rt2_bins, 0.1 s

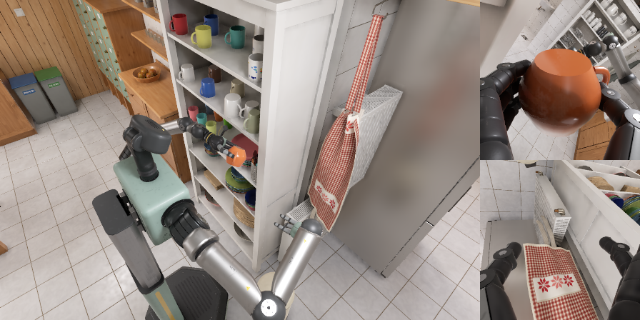R 488 -392 1132, 30 37 -88, -29 91 29, 98, tips 0 -59 145, 23 101 131, 0 57 147, -23 101 131. L 458 10 1335, 27 -95 -16, -72 -31 62, 83, tips 0 51 144, 23 -41 146, 0 -50 146, -23 -46 147. Camera -90 -736 2205, 44 57 -70, 79 -61 -1

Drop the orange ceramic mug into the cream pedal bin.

0 137 134 120 123 127 130 58 128 128 128 128 128 128 128 128 128 128 128 128 127 115 113 136 138 127 117 128 128 128 128 128 128 128 128 128 128 128 128
